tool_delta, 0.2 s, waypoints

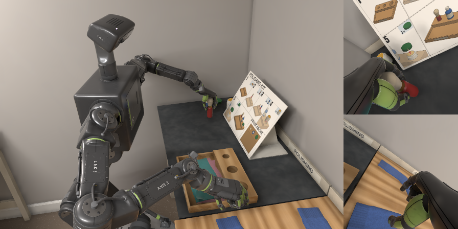R 156 735 648, 26 97 -2, 97 -26 -3, 41, tips 15 8 124, 15 85 125, 7 44 74, -10 40 66, -21 39 59. L 165 802 1413, 1 100 -1, -95 1 -33, 22, tips 15 -27 124, 21 -66 126, 3 -63 126, -13 -59 121, -28 -60 109. Base. Camera 880, -3 51 86, 100 7 0

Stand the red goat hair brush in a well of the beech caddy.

R500500500500500500501t499500500i500500500m500500499r500500500l500500500 L542535502500500512485t501484496i499511497m500505498r500500500l500500500 B500500500
